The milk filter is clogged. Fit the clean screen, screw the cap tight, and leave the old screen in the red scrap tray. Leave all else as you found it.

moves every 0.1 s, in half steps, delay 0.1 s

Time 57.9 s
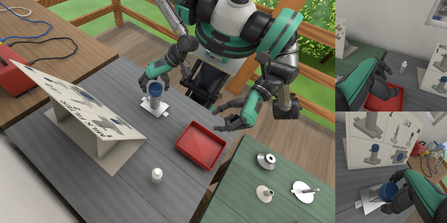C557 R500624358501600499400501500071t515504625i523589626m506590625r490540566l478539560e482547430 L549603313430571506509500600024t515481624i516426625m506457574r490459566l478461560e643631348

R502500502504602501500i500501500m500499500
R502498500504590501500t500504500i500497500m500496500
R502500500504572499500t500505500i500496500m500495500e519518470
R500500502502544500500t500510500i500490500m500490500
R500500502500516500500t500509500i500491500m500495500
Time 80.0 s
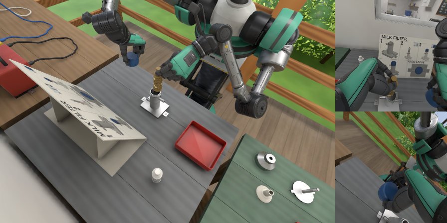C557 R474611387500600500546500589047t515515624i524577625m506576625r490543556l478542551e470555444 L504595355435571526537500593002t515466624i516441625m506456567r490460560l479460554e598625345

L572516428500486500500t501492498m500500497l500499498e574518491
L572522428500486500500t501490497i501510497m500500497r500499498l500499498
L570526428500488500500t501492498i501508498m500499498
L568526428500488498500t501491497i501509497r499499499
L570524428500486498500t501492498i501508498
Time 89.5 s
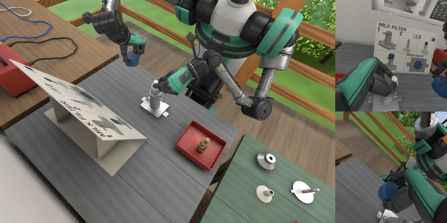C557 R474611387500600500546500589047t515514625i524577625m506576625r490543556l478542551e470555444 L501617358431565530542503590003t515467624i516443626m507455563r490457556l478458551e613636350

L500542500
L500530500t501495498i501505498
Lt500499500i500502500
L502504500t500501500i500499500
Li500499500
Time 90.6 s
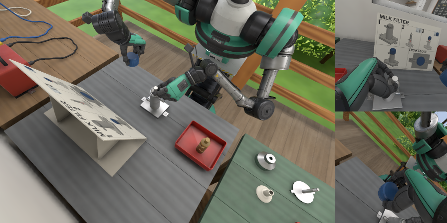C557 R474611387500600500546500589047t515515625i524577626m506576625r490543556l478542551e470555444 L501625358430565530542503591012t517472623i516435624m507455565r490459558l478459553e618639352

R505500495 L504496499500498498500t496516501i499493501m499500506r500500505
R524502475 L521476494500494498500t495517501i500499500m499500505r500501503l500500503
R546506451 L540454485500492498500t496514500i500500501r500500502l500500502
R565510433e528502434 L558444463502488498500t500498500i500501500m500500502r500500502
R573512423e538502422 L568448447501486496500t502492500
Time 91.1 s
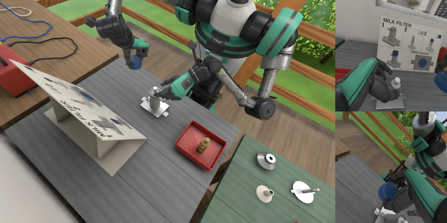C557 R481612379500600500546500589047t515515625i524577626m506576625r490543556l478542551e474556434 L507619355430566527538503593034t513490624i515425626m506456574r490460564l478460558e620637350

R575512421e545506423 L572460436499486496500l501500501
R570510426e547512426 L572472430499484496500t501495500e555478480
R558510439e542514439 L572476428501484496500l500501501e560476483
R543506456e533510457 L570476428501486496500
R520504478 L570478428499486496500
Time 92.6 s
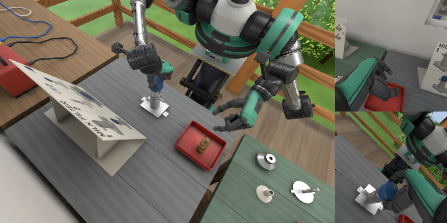C557 R500615359500600500546500589047t514515624i524577625m506576625r490543556l478542551e486559416 L549603313430571506509500600025t515481624i515426625m506456574r490460566l478461560e650625345

R496538499502500500500 L500498500
R496538501
R498528500500506500500
R500514500500528500500e489502508
R500504500500556500500t504527494i498485497e476498527
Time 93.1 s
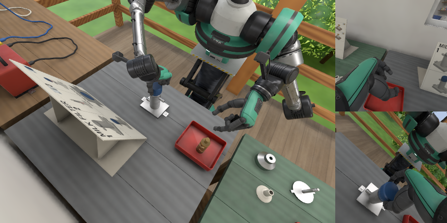C557 R500623359500600501550500587047t513515624i524577625m506577625r490543556l478542551e484562416 L549603313430571506509500600025t515481624i515426625m506456574r490460566l478461560e650625345

R500504500500582500500e456510547
R498504500502602500500e437528568
R498502500502610500500t504529494i498485497m500486496e433532588
R498502500502612500500t505530493i498484497
R498502500502612500500m500485496
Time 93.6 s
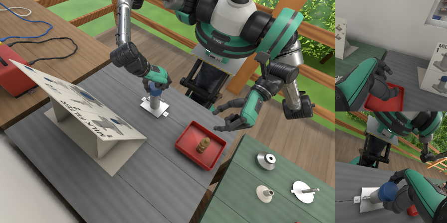C557 R500623358499600500596501529047t514515624i524577625m506577625r490543556l478542551e473566429 L549603313430571506509500600025t515481624i515426625m506456574r490460566l478461560e650625345

R498502502500612500500e469480599
R498502502500612500500
R498504502500610498500e495456584
R500502502500600498500
R502502502500590500500e527426536
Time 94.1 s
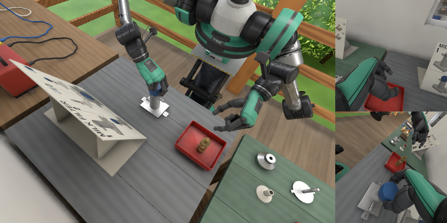C557 R500623358500600501567501426047t515515624i524577625m506576625r490543556l478542551e467557456 L549603313430571506509500600025t515481624i515426625m506456574r490460566l478461560e650625345

R504504501500582500500
R504504501500570500500t504529494i498485497m500486496e562400493
R503504504502562500500e566410482
R503504504502560500500e551438480
R503504504502564502500t505528495i498486498m500487497e539462479
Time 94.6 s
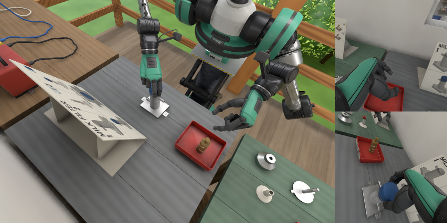C557 R499623358500600500505500400047t514514624i524577625m506576625r490543556l478542551e480535455 L549603313430571506509500600025t515481624i515426625m506456574r490460566l478461560e650625345

R503504504502570502500e524482475
R503504504502574502500e505504471
R502502502502586502500e492520455
R502502502502600502500t505527494e488536435
R502500502502610502500e501534418
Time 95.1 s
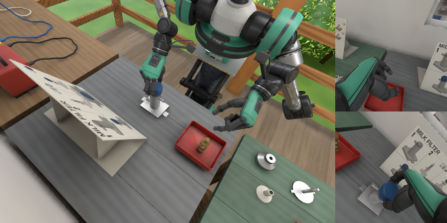C557 R499623358500600500438500421047t515515625i523578625m506577625r490543556l478542551e481537445 L549603313430571506509500600025t515481624i515426625m506456574r490460566l478461560e650625345

R502500500502612500500
R504498499502612502500t503528494i498484497m501486496
R504496499504610501500e554506417
R502496498504610499500e537526426
R502494498502610500500
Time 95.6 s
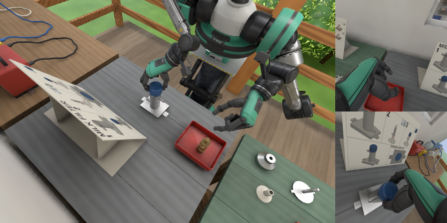C557 R500623359500600500401500513047t516515625i523578625m506576625r490543556l478542551e490542424 L549603313430571506509500600025t515481624i515426625m506456574r490460566l478461560e650625345

R502492498502598502500
R502492498502580502500
R500490498500550500500t503527494i499486497m500487496
R500490498500520500500
hold
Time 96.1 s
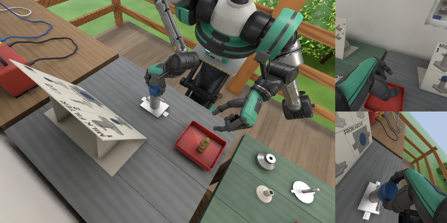C557 R500623359501600501431500573047t515515625i523578625m506577625r490543556l478542551e493548416 L549603313430571506509500600025t515481624i515426625m506456574r490460566l478461560e650625345

Rt505526494
Rt504523496i498487498m500488497
R500492500t502511499i499494500m500495499
Rt499500500i500501500m500501500
R500494498t500499500
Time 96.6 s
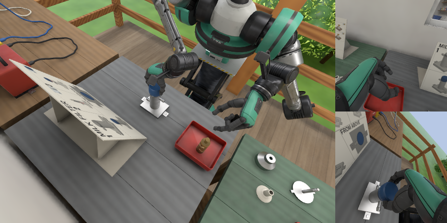C557 R500622359501600501433500574049t515514625i524578626m506577626r490543556l478542551e493548415 L549603313430571506509500600025t515481624i515426625m506456574r490460566l478461560e650625345

Rt500499500i500501500m500501500
R500498500500480500500t500498500i500502500m500501500
R500500500498452500500t500496500i500503500m500503500
R500500500498424500500t500492499i500510499m500509499r500499504l500499504
R500502502498404500500t501492499m500510499l500499503
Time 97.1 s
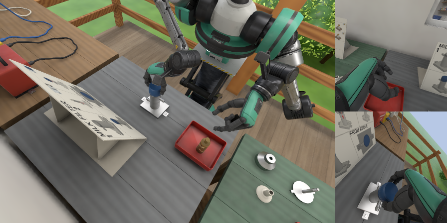C557 R500622358500600500417500556057t514510625i524582626m506581626r490543556l478542551e491546419 L549603313430571506509500600025t515481624i515426625m506456574r490460566l478461560e650625345

R500500502498394498500t501495500i500505500m500507500r500498507l501498506e465476561
R500500502500390498500m500502500r500499503l500500503
R500500502498390498500r500500502l500500503e452494580
R500500502498392498500r500500502l500500502
R500500502498392498500e446520591
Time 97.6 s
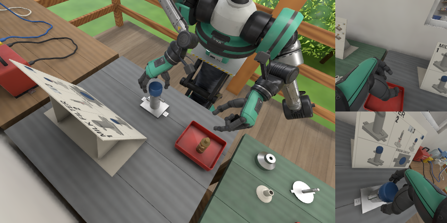C557 R500622358500600501409501459071t515504625i524589625m506590625r490541562l478540557e479543439 L549603313430571506509500600025t515481624i515426625m506456574r490460566l478461560e650625345

R500500500498392498500r500500502
R500500500498396498500r500500502l501500501e454538584
R500500502497404496500
R498500500497410496500
R498500498497416496500l500499501
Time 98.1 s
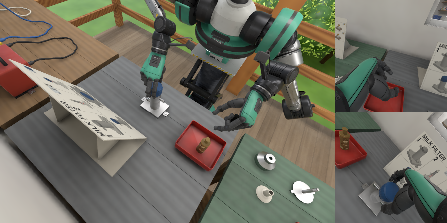C557 R500622359500600501474501403071t515504625i524589625m506590625r490541565l479540559e469551456 L549603313430571506509500600025t515481624i515426625m506456574r490460566l478461560e650625345

R498500498497422496500
R498500498497422496500
R496500501498418498500
R498502500500416498500
R500502498500406498500e498538445
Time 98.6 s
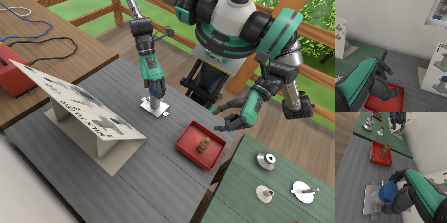C557 R500623359499600500556501417071t515504625i524589625m506590625r490541566l479539560e463567457 L549603313430571506509500600025t515481624i515426625m506456574r490460566l478461560e650625345

R500502498500396498500 L500500500
R500500500500392498500e515528414
R502502500500390498500
R502500500500390498500e536512400
R502500500500390500500
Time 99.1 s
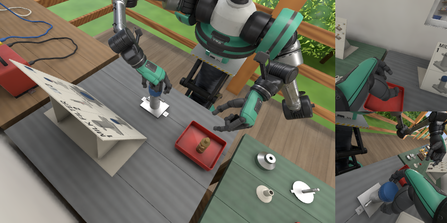C557 R500623358500600499600500491071t515504625i524589625m506590625r490541566l479539560e466573440 L549603313430572506509500600025t515481624i515426625m506456574r490460566l478461560e650625345

R502502500500390500500e552502409
R502502502502390500500t500501500i500498500m500498500
R500500502502406502500t500504500i500496500m500496500e548494438
R500500500500426502500t500506500i500494500m500494500e537484459
R500500500500458502500t500511500i500495500m500494500
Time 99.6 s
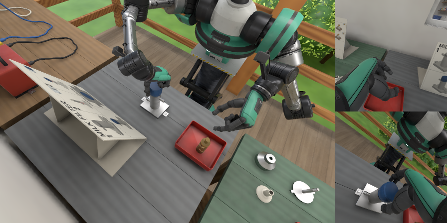C557 R500623358501600500557499582066t515506625i524586625m506587625r490541566l479539560e480573417 L549603313430571506509500600025t515481624i515426625m506456574r490460566l478461560e650625345

Rt500504500i500495500m500495500
Rt500503500i500495500m500495500
R498500500500504502500i500499500m500499500
R500500500500526502500t501515498i499494499m500494498r500500499l500501498
R500498502500552502500t502529494i499487498m500487497r500500497l501500497e478500524
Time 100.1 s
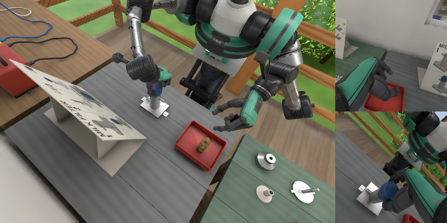C557 R500623358501600500548500588053t515512625i524580625m506580625r490541566l479539560e481573416 L549603313430571506509500600025t515481624i515426625m506456574r490460566l478461560e650625345

R500498502502580500500t503538489i498481497m500482495l501500497
R500498502502600500500t503532492i498484498m500485497r500500497l501500497e454498561
R500498502500608500500t503529493i498485498r500500497
R500498502500610500500t502522496i499488498m499489498l500500498e450492595
R500498502500612500500t502515498i499492499m499492499r500500497l500500498
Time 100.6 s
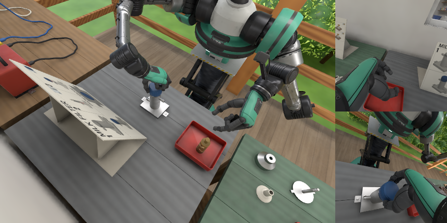C557 R500624358499600501595501531048t515516624i524578625m507578625r491540561l479539556e471573429 L549603313430571506509500600025t515481624i515426625m506456574r490460566l478461560e650625345

R500498500500612500500t502511498i499494499m500494499l500500498e467480600
R500498500500610500500t502509499i499496500m500496500r499501497l500501498
R500498502500610500500t501507500i499496500m500497500e491464583
R502498502500600500500t501506500i499497500r499501499l500501499
R502500500500588500500r500501501l500501500
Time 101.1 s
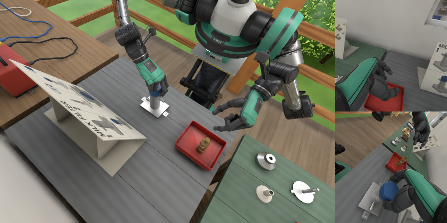C557 R500623359500600501568501427050t515514625i524579626m506579625r490541558l479540552e464564456 L549603313430571506509500600025t515481624i515426625m506456574r490460566l478461560e650625345

R502500500500582500500t502508499i500496499e517442525
R502500502500580500500t502512498i500495499m500495499r500501500
R502500502500576502500t502513498i499494499r500501498l500500499e520454498
R502500502502578502500m500494499e508486486
R502502502502586502500t503511499l500501499e502504469
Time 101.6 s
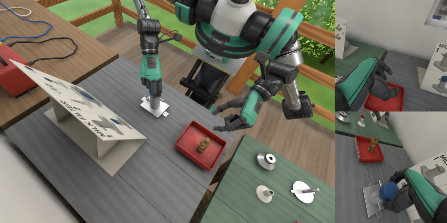C557 R500624359501600501507501400049t514515624i524578625m506579625r490542558l478541552e468553459 L549603313430571506509500600025t515481624i515426625m506456574r490460566l478461560e650625345

R502502500503596504500m500494499
R502502500503602504500
R502502500503608504500
R500502500503610504500e551470403
R500502502504612501500
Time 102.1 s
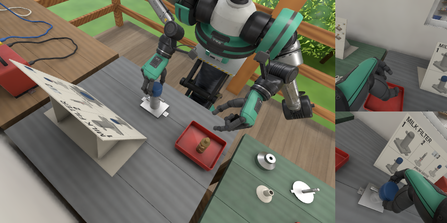C557 R500623358501600500426500433049t515514624i524578625m506578625r490543557l478542551e473549444 L549603313430571506509500600025t515481624i515426625m506456574r490460566l478461560e649625345

R500502500504612501500e554496409
R502502500504610501500e558500416
R502502500504610501500t500511499i500495500m500496499r500501499
R502502500504608501500t500508499i500496500m500497499e541520437
R500502500502592502500t500503500i500499500m500499500r499500500
